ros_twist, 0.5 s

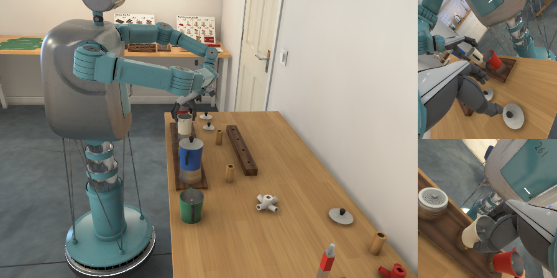R 389 -3 926, 0 0 -100, -100 -9 0, 60, tips 15 8 124, 22 84 125, 4 84 125. L 495 248 939, 0 0 -100, 43 90 0, 70, tips 16 -4 124, 21 -90 125, 4 -89 125. Base. Camera 281 -1303 1532, 15 87 -48, 99 -14 5

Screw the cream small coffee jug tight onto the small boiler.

right_twist: {linear: {x: 0.001, y: 0.000, z: -0.007}, angular: {x: 0.00, y: -0.01, z: -1.28}}
right_gripper: {position: 0.044}
right_thumb: {thumb_x: 0.002, thumb_y: 0.018, thumb_z: -0.004}
right_index: {index_x: -0.001, index_y: -0.014, index_z: -0.002}
right_middle: {middle_x: 0.000, middle_y: -0.009, middle_z: -0.003}
left_twist: {linear: {x: 0.000, y: 0.000, z: 0.000}, angular: {x: 0.00, y: 0.00, z: 0.00}}
left_gripper: {position: 0.071}
left_thumb: {thumb_x: 0.000, thumb_y: 0.000, thumb_z: 0.000}
left_index: {index_x: 0.000, index_y: 0.000, index_z: 0.000}
left_middle: {middle_x: 0.000, middle_y: 0.000, middle_z: 0.000}
cmd_vel: {linear: {x: 0.000, y: 0.000}, angular: {z: 0.000}}
